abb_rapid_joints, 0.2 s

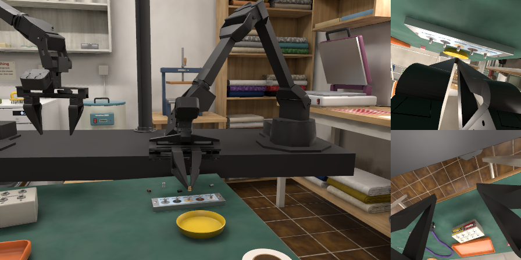R joints 61 4 113 -1 64 62, 226 -170 113, 0 -3 -100, 1 100 -3, 66. L joints 64 32 112 -90 55 141, 408 138 43, 89 6 -46, -9 100 -3, 5. Camera 975 112 240, -98 7 -17, 7 100 0
T_ROB_R: MoveAbsJ [61.3,4.3,113.0,-0.6,64.2,61.9], vmax, fine, tool0;
T_ROB_R: g_MoveTo 66.0;
T_ROB_L: MoveAbsJ [64.0,32.3,112.4,-90.1,55.5,141.1], vmax, fine, tool0;
T_ROB_L: g_MoveTo 5.4;

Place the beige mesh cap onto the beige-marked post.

T_ROB_L: MoveAbsJ [64.2,33.1,113.0,-92.6,55.5,142.5], vmax, fine, tool0;
T_ROB_L: g_MoveTo 0.0;
